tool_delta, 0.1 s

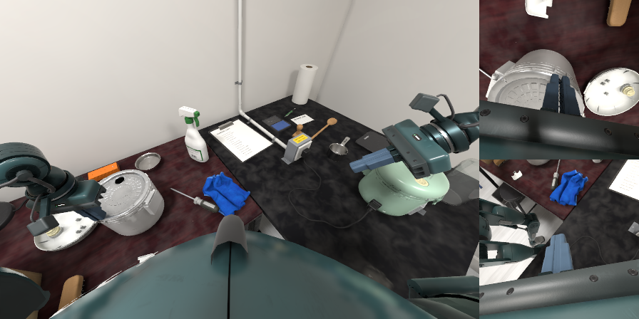R 274 284 239, -70 71 8, 12 1 99, 0. L -378 415 179, -1 100 0, -98 -1 -21, 4. Base. Head -2 47. Camera 579, 0 74 68, 100 0 0

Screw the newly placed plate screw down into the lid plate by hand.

R500500500500500500503 L499499500500499556496 B500500500
